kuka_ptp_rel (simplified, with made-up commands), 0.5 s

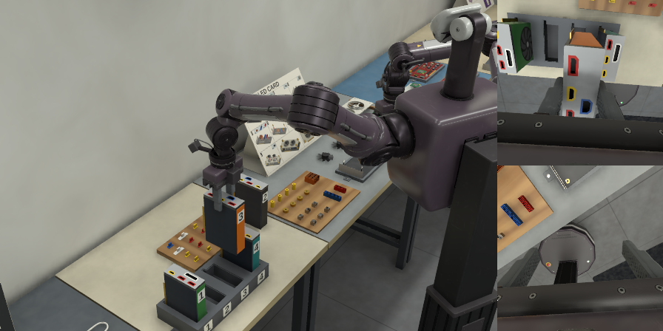R joints 112 36 -115 104 -74 14 156, 475 -157 239, 0 0 -100, 0 -100 0, 110. L joints 31 133 -49 116 -65 29 -58, 250 548 307, 0 -1 -100, 48 -88 1, 40. Torso joints 846. Base. Camera -930 1028 1221, 77 -36 -53, -42 -91 0

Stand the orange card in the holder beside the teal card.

R: PTP_REL {A1 0.04, A2 0.16, A3 0.00, A4 0.20, A5 0.01, A6 -0.06, A7 0.04}
L: PTP_REL {A1 -2.06, A2 -8.66, A3 -10.61, A4 -1.90, A5 9.66, A6 -10.60, A7 0.69}
L: GRIP(29.9)
